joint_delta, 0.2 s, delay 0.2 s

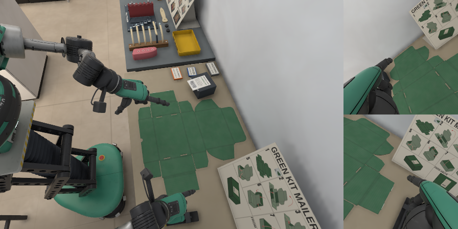R joints 30 44 -18 91 51 -78 18, 527 -314 972, -19 17 -97, 98 0 -20, 96, tips 17 -31 114, 26 138 104, 6 31 75, -8 24 81, -18 28 90. L joints 62 15 -57 105 29 -105 61, 482 -20 1113, 0 0 -100, -100 0 0, 96, tips 17 31 114, 27 -144 97, 5 -40 64, -9 -32 64, -17 -27 80. Torso joints 364. Base. Camera 515 -366 1645, 12 49 -86, 98 -20 2

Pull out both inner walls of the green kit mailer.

R605440305381441574527500t500500500i501507492m500504494r499501493l502499494 Lt500500501i500501499m500499500r499495496l502499494 B500500500
